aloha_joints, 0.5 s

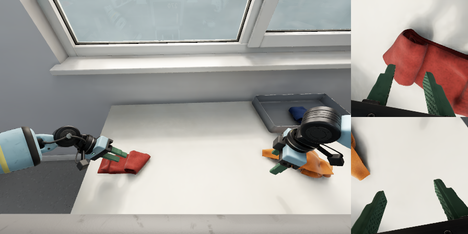R joints 110 74 -109 123 80 -75 -10, 373 -356 903, 0 0 -100, -87 49 0, 70. L joints 83 63 -95 103 -69 43 23, 425 234 828, 3 -63 -77, -5 77 -63, 42. Torso joints 464. Base. Head 0 48. Camera 156 0 1380, 67 0 -74, 0 -100 0
[1.454, 1.108, -1.653, 1.793, -1.197, 0.743, 0.399, 0.38, 1.926, 1.296, -1.901, 2.152, 1.400, -1.310, -0.182, 0.64, 0.464, 0.000, 0.000, 0.000, 0.001, 0.837]

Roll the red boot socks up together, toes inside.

[1.490, 1.112, -1.674, 1.810, -1.227, 0.756, 0.442, 0.38, 1.928, 1.297, -1.899, 2.153, 1.401, -1.312, -0.183, 0.64, 0.463, 0.000, 0.000, 0.000, 0.000, 0.836]
